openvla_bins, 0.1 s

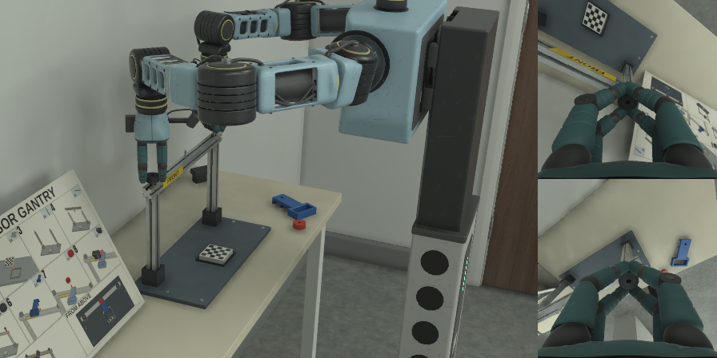R -125 -123 1935, -4 92 40, 77 -23 60, 0, tips 19 -4 131, 19 8 131, -19 8 131, -19 -4 131. L -227 -8 1677, -4 92 40, 14 40 -91, 0, tips 20 2 130, 19 -5 130, -19 -6 130, -19 6 130. Base. Camera 924, 4 -92 -40

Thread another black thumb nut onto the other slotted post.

128 130 129 128 128 128 0 128 128 128 128 128 128 128 128 128 128 128 128 128 128 128 128 128 128 0 128 128 128 128 128 128 128 128 128 128 128 128 128 128 128
